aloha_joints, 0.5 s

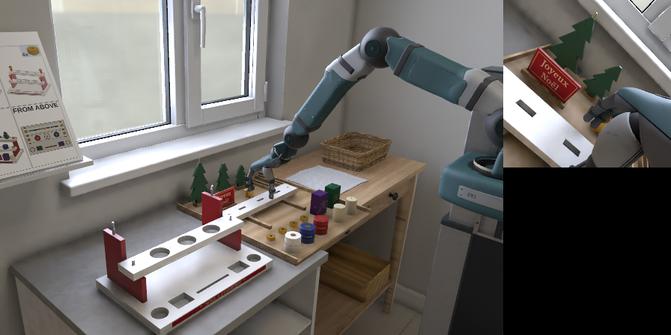R joints 88 62 85 -3 0, 96 -657 869, 0 0 -100, 3 -100 0, 72, tips 15 3 125, 21 90 126, 4 90 126. Torso joints 740. Base. Camera 1100 191 1439, -70 -62 -35, -67 74 3
[1.539, 1.076, 1.475, -0.053, 0.007, 0.75, 0.015, 0.003, 0.125, 0.021, 0.090, 0.126, 0.004, 0.090, 0.126, 0.740, 0.000, 0.000, 0.000]

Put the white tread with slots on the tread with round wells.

[1.539, 1.154, 1.431, -0.090, 0.007, 0.75, 0.015, 0.003, 0.125, 0.021, 0.090, 0.126, 0.004, 0.090, 0.126, 0.740, 0.000, 0.000, 0.000]
